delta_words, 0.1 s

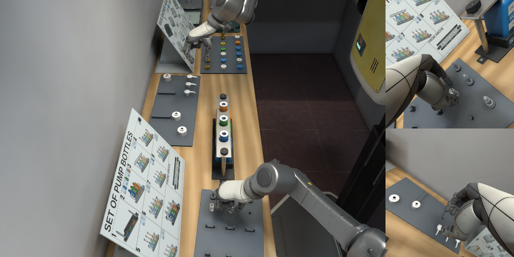R -4 678 1072, 0 100 0, -100 0 4, 33, tips 15 26 134, 26 75 135, 7 75 135, -11 44 71. L 84 872 533, 0 100 0, 95 0 -31, 15, tips 15 -29 135, 17 -73 136, 7 -47 80, -11 -43 71. Base. Camera 1760, -3 70 71, 100 4 0

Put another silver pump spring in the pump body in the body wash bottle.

R right 0 open 1t500499500r500500499 L right 0 close 2t501497500i500502500m500500500r500500499 B500500500
